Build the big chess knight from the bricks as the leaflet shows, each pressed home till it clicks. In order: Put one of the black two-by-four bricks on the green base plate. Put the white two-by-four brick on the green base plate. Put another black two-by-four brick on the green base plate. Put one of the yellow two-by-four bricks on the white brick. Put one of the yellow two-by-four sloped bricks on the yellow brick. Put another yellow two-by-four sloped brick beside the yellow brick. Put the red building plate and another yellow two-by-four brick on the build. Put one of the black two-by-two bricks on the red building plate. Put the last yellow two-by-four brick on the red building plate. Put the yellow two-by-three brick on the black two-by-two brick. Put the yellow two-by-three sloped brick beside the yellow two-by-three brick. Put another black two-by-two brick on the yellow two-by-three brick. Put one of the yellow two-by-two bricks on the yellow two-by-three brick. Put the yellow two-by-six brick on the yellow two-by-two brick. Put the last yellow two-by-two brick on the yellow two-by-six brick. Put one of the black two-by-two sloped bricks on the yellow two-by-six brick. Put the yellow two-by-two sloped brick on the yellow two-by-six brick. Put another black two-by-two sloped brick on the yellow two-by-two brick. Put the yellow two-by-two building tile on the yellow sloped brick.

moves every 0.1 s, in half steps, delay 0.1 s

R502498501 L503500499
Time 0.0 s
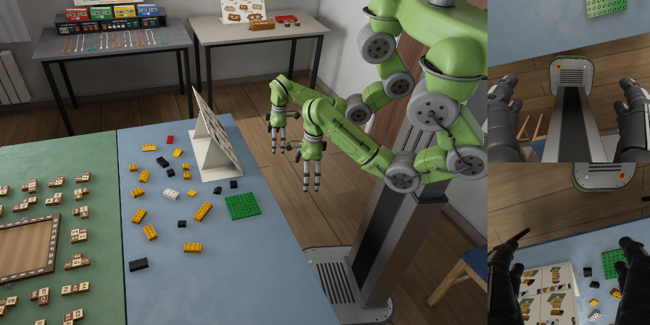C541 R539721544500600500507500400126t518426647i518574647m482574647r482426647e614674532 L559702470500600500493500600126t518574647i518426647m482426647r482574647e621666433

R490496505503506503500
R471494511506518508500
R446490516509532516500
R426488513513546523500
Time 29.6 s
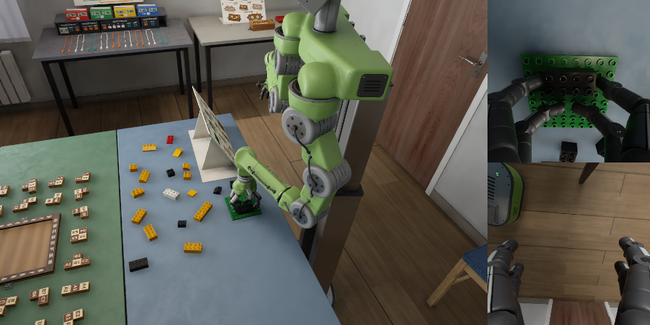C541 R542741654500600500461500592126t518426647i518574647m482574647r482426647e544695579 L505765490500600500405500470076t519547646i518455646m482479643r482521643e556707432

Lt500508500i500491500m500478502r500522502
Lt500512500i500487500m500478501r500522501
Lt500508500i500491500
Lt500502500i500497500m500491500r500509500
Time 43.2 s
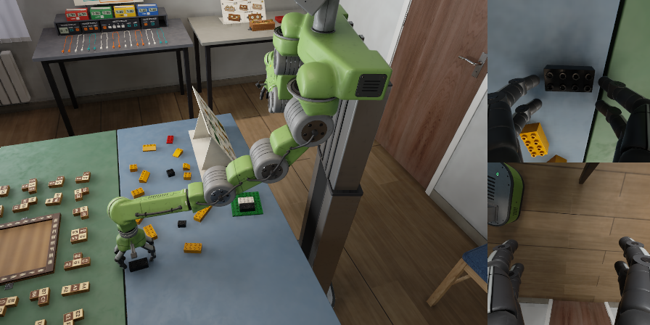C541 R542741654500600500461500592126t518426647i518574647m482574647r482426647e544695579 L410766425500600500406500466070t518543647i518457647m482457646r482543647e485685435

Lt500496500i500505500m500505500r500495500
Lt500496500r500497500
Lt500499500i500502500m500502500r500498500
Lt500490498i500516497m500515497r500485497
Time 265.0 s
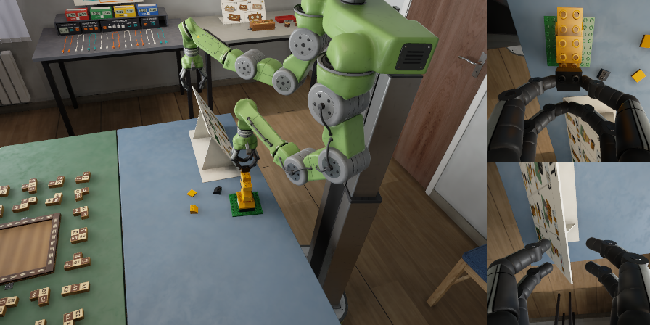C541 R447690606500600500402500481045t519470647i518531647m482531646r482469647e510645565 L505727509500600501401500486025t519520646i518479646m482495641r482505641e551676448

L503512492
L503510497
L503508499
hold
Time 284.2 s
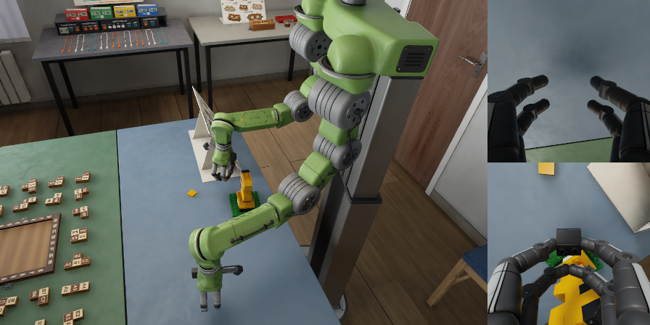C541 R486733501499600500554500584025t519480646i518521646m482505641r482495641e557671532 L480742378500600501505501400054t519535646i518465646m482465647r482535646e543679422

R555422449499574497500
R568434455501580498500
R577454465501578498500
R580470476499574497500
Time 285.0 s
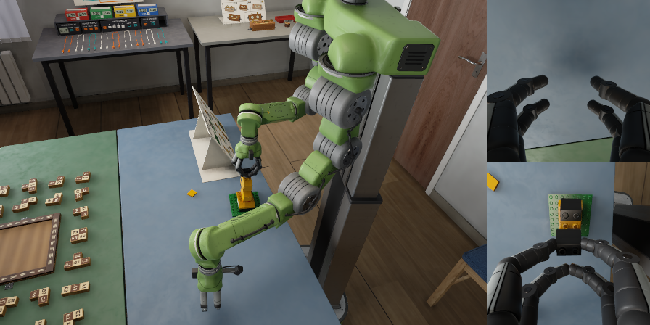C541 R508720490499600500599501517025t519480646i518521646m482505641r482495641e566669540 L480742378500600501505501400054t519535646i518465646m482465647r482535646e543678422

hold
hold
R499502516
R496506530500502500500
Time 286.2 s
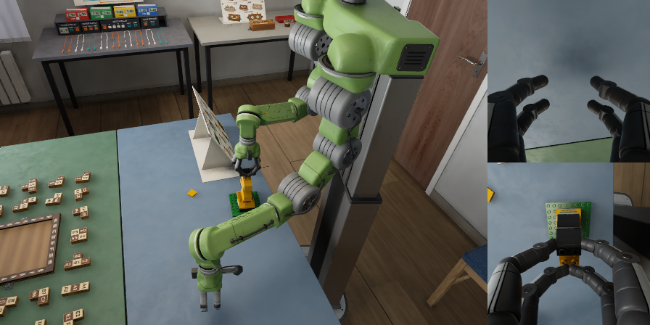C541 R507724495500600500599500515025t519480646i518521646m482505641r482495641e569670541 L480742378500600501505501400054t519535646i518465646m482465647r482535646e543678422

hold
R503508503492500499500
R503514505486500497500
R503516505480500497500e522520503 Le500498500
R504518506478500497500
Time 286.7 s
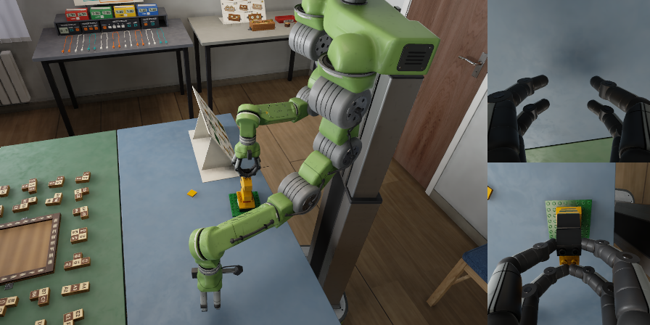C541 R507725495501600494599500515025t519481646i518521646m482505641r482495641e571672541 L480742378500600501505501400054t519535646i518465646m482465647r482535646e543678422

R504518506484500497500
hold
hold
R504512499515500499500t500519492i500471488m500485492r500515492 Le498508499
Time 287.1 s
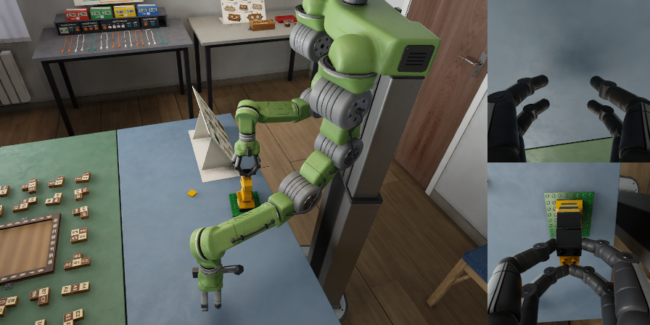C541 R507725495501599486599501515025t519481646i518521646m482505641r482495641e573673541 L480742378500600501505501400054t519535646i518465646m482465647r482535646e543678422

R503504497527500501500t500507498i500489498m500495498r500505498
R501502496522500503500t500499500i500500501m500501500r500499500
Ri500501500m500501500r500499500
Rt500499500i500501500m500501500r500499500
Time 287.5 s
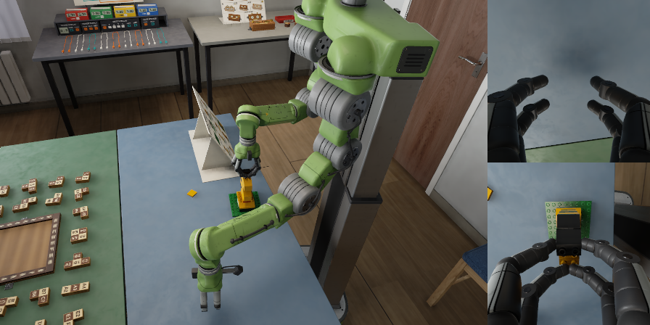C541 R507725495500600500599500516028t519479646i518523647m482507642r482494642e569672541 L480742378500600501505501400054t519535646i518465646m482465647r482535646e543679422

Rt500498500i500501499m500502500r500498500
Rt500494500i500505499m500508501r500492501
Rt500487500i500512499m500519503r500480503
Rt500488501i500512501m500520504r500479504
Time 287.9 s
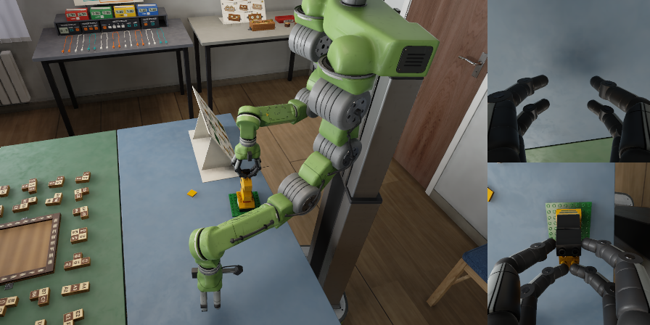C541 R507725495500600500599500516035t519475646i518526646m482511642r482489643e569672541 L480742378500600501505501400054t519535646i518465646m482465647r482535646e543679422

Rt500483503i500517503m500525506r500474506
Rt500474503i500526503m500531505r500468505
Rt500469501i500534500m500540502r500459501
Rt500470497i500528498m500536498r500467498
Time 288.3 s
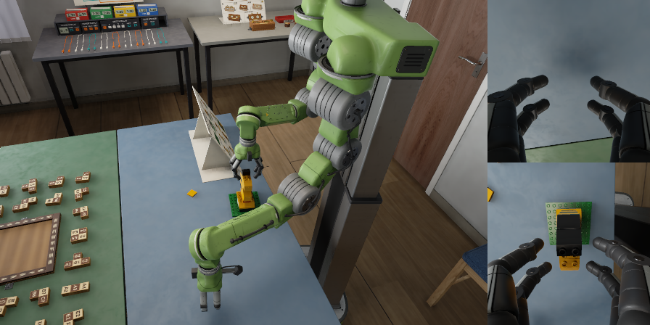C541 R507725495500600500599500516084t519450650i518549649m482543650r482456650e569672541 L480742378500600501505501400054t519535646i518465646m482465647r482535646e543679422

Rt500483497i500519497m500524496r500477496
Rt500491498m500511497
hold
hold
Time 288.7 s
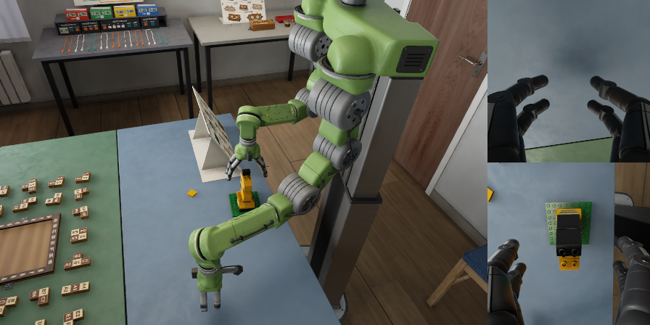C541 R507725495500600500599500516126t519426647i518573647m482573647r482427647e569672541 L480742378500600501505501400054t519535646i518465646m482465647r482535646e543679422

hold
R493478496500504500500t500507500i500495500m500495500r500505500
R477462486500508500500t500513500i500489500m500489500r500511500
R444474466500518500500i500488500m500488500r500512500
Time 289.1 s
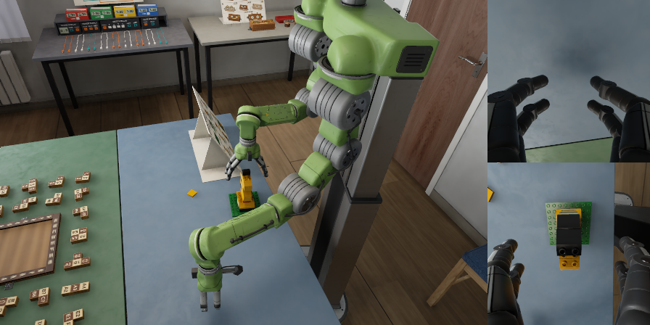C541 R506722494500600500599500514126t519429647i518571647m482571647r482429647e566671539 L480742378500600501505501400054t519535646i518465646m482465647r482535646e543679422

R412500454500526500500t500509500i500489500m500489500r500511500
R393524456500532500500t500506500i500489500m500489500r500511500
R391544468500534500500t500505500i500489500m500489500r500512500
R394558488499534502500t500505500i500489500m500489500r500512500
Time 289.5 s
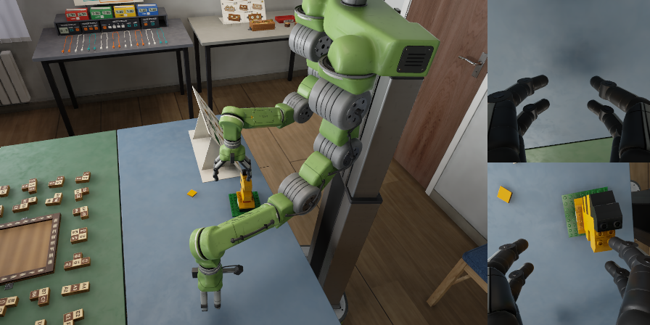C541 R488724486501600501600499495099t519442647i518556647m482556647r482444647e548674526 L480742378500600501505501400054t519535646i518465646m482465647r482535646e543679422

R401564505497534501500t500506500i500489500m500489499r500512498
R408570524497534503500t500508500i500489495m500489494r500512493
R411574540499534504500t500508500i500489491m500488490r500512488
R418576555499532504500t500509499i500488485m500487485r500512486
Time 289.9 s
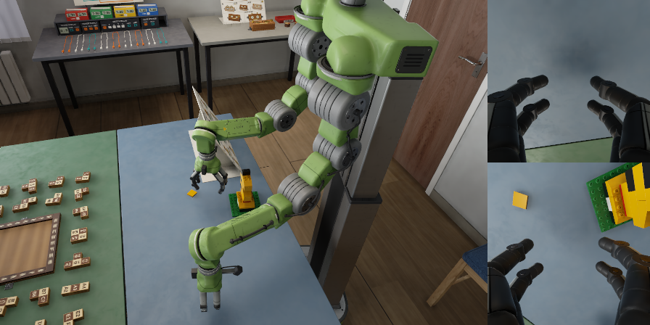C541 R467738487502600500596498471077t519449647i518542645m482542644r482460643e534677521 L480742378500600501505501400054t519535646i518465646m482465647r482535646e543679422

R424574563499530504500t500509495i500490488m500490489r500503493
R435572567499528504500t500509491i500496493m500497493r500503494
R446564566499524504500t500509488i500497497m500498498r500502498
R463552555501518503500t500511489i500501500r500501500
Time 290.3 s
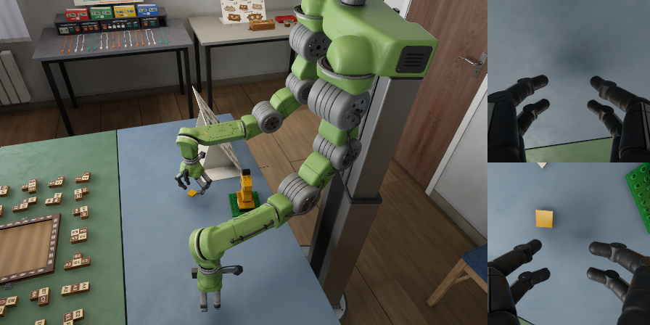C541 R452753500502600500588498452054t519461641i518531632m482531631r482468632e523678523 L480742378500600501505501400054t519535646i518465646m482465647r482535646e543679422

R476538540501510503500t500509498i500494497m500492497r500506498
R490522522t500497504i500499500m500499500r500501500
R499508508499502502500t500498500m500501500r500501499
Rt500501494
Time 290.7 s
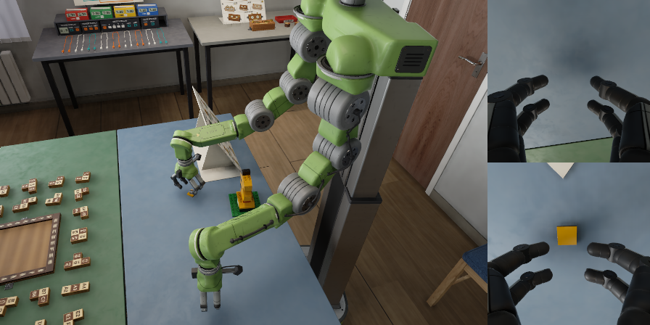C541 R447760507501600500584499446046t519467637i518529630m482527630r482471630e519678524 L480742378500600501505501400054t519535646i518465646m482465647r482535646e544679422

Rt500505496i500494498m500495499r500506498
R501502503t500501498i500501500m500501501r500499500
R499518502499500502500t500502499i500496498m500496499r500504499
R500534500501500503500t500500498i500503501m500503501r500497501
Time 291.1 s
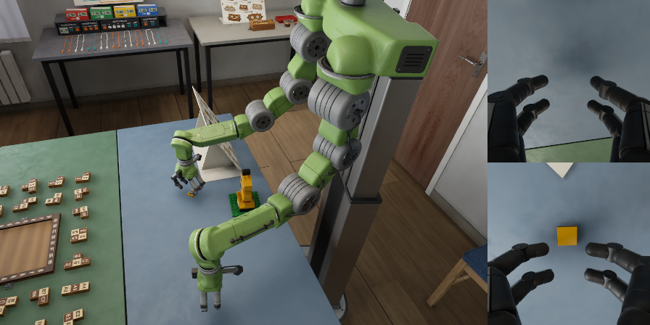C541 R447760507501600500584499446042t519470632i518527630m482527630r482473630e519678524 L480742378500600501505501400054t519535646i518465646m482465647r482535646e543679422

R500540500501500503500
R500538500i500503501r500497501
R502530501m500502500
R504522501
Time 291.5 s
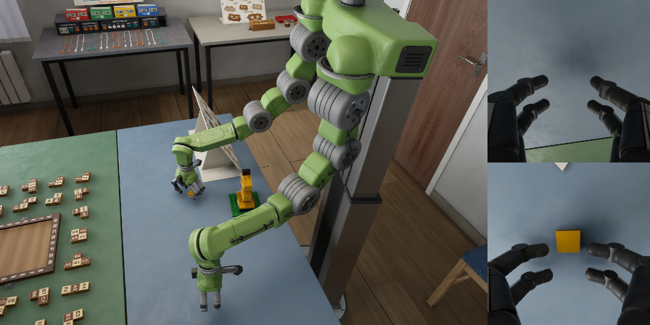C541 R446769507500600500584500446043t519470631i518529631m482529631r482471631e516678523 L480742378500600501505501400054t519535646i518465646m482465647r482535646e543679422

R502514501
R502510501
Re494490498
hold
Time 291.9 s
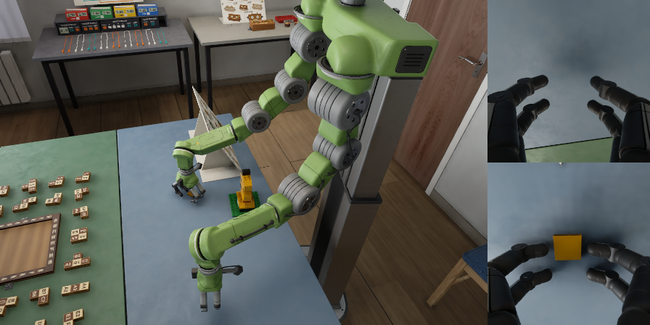C541 R446772506500600500584500446044t519470631i518530631m482530630r482470631e515677523 L480742378500600501505501400054t519535646i518465646m482465647r482535646e544679422

R503500503
hold
Rt500504500i500497500m500497500r500503500
Rt500506500i500495500m500495500r500505500
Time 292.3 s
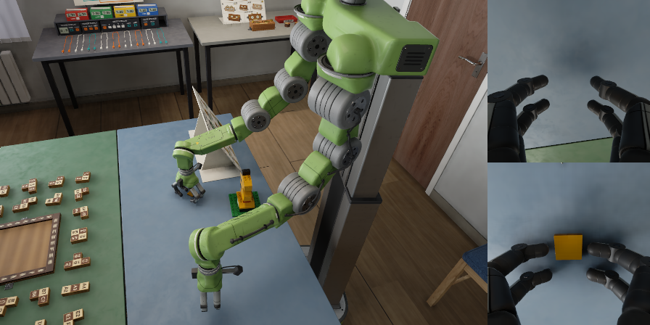C541 R446772506500600500584500446043t519470631i518529631m482530630r482471631e515677523 L480742378500600501505501400054t519535646i518465646m482465647r482535646e543678422

Rt500506500r500505500
R502500501i500495500m500495500r500505500
Ri500495500m500495500r500505500
Rt500501500i500495500m500495500r500505500
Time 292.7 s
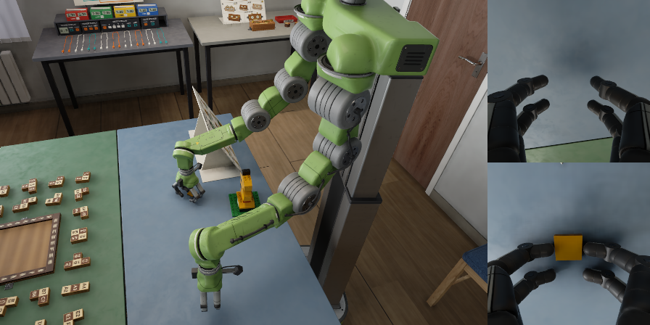C541 R446772506500600500584500446031t519476631i518524630m482524630r482477630e515677523 L480742378500600501505501400054t519535646i518465646m482465647r482535646e543678422

Rt500502500i500495500m500495500r500505500
Rt500501500i500500501m500495500r500505500
Rt500498500i500501500m500495500r500505500
Rm500495500r500505500
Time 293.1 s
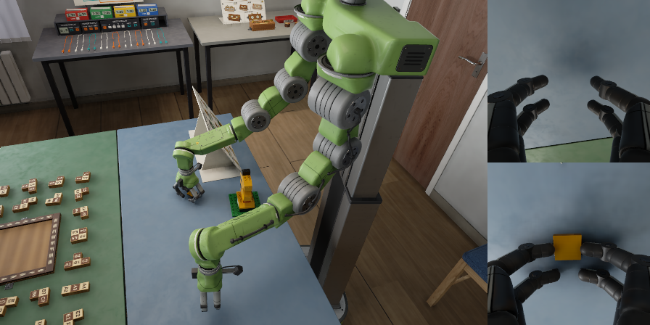C541 R446772506500600500584501446029t519476631i518522631m482518630r482482630e515677523 L480742378500600501505501400054t519535646i518465646m482465647r482535646e543678422

Rm500495500r500505500
Rm500495500r500505500
Rm500495500r500505500
Rm500495500r500505500
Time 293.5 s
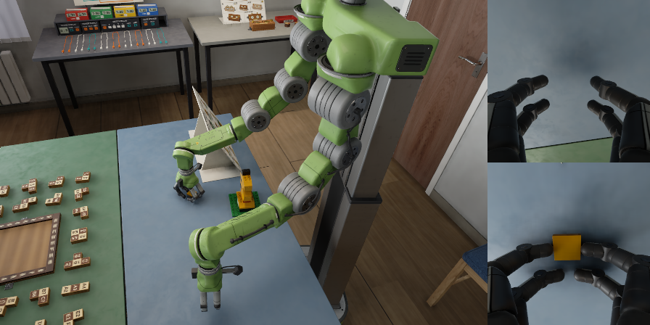C541 R446772506500600500584500446031t519475630i518522630m482512630r482488630e515677523 L480742378500600501505501400054t519535646i518465646m482465647r482535646e543678422

Rm500495500r500505500
Rm500495500r500505500
Rm500495500r500505500
Rt500505500i500499500m500499500r500501500
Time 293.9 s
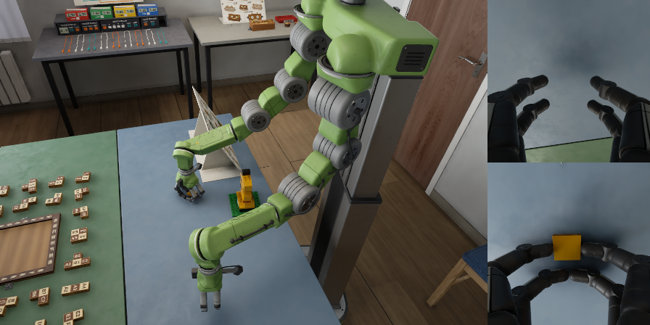C541 R446772506500600500584501446031t519475631i518522630m482507631r482493631e515677523 L480742378500600501505501400054t519535646i518465646m482465647r482535646e543678422

Rt500508499i500495499m500497498r500504498
Rt500508498i500493498m500495497r500505497
Rt500506498i500492498
Rr500505497
Ri500493498
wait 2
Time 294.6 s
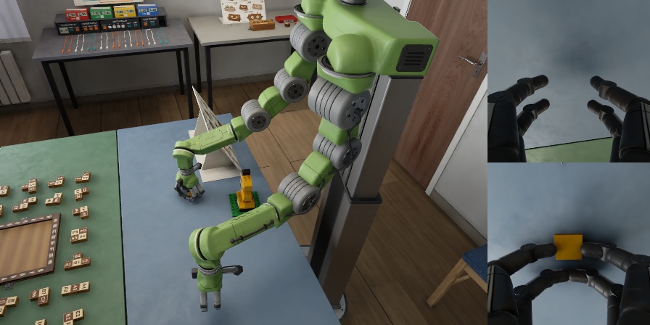C541 R446772506500600500584501446026t519480630i518521630m482506630r482494630e515677523 L480742378500600501505501400054t519535646i518465646m482465647r482535646e543678422

R504494501
R504486501
R502480501
R499478502
R504478501
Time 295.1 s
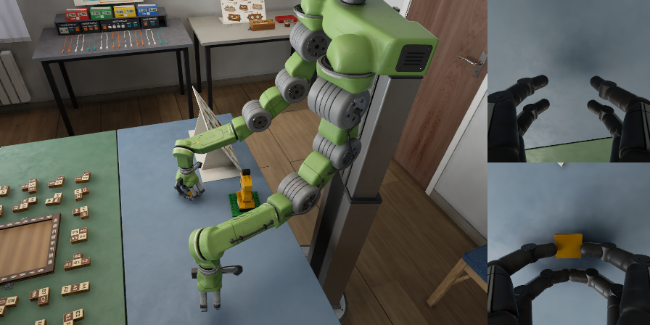C541 R446769506500600500584500446025t519480631i518521631m482506630r482494630e517677523 L480742378500600501505501400054t519535646i518465646m482465647r482535646e543678422

R504472499
R511458491500496500500
R521440482500492500500
R541426467500486500500
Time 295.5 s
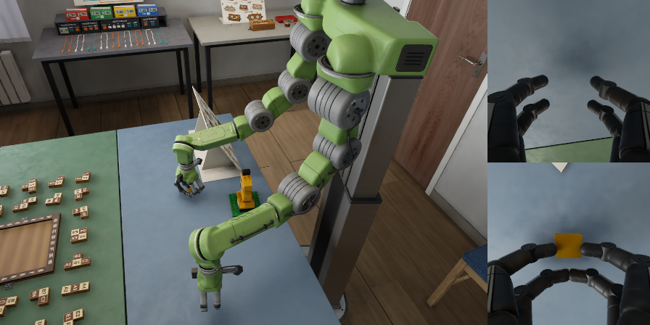C541 R448762505499600500585501447025t519480631i518521631m482506630r482494630e522678523 L480742378500600501505501400054t519535646i518465646m482465647r482535646e543678422

R557416456500480500500
R572416448501474498500
R579422446501470498500
R586430451501470498500
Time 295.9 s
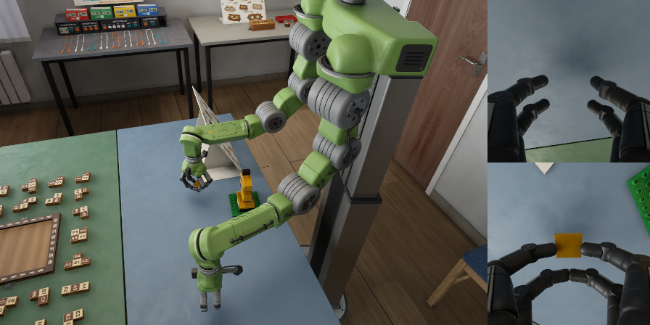C541 R460745496498600500592502461025t519480631i518521631m482506630r482494630e534678523 L480742378500600501505501400054t519535646i518465646m482465647r482535646e543678422

R591436455499468497500
R598440459499468497500
R603444465501466496500
R608450473501466496500
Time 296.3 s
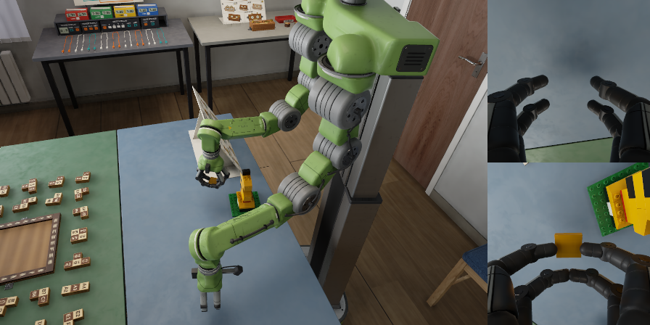C541 R478732486498600500598502482025t519480631i518521631m482506630r482494630e547677526 L480742378500600501505501400054t519535646i518465646m482465647r482535646e543678422

R611456478501466498500
R609466488501468498500
R603476494501470498500
R578496499499478496500
